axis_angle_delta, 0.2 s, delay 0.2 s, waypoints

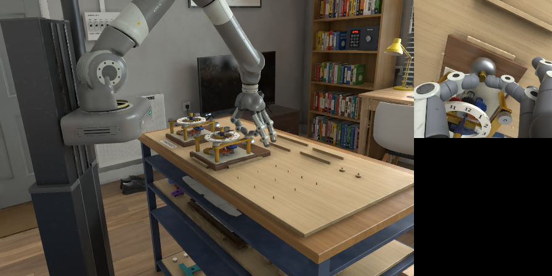R 509 293 83, -4 8 -100, 76 -65 -8, 8, tips 0 -19 157, 30 95 176, 0 13 158, -30 101 174. Base. Camera 357 -942 461, -1 95 -30, 100 -1 -5

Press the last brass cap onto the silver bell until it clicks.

position: 0.0 0.0 0.6; rotation: -0.98 0.18 0.08 0.9; gripper: 0.0; thumb: 0.0 0.9 -0.2; index: 0.0 0.1 0.0; middle: 0.0 -1.1 -0.3; ring: 0.0 0.0 0.0
base: 0.0 0.0 0.0
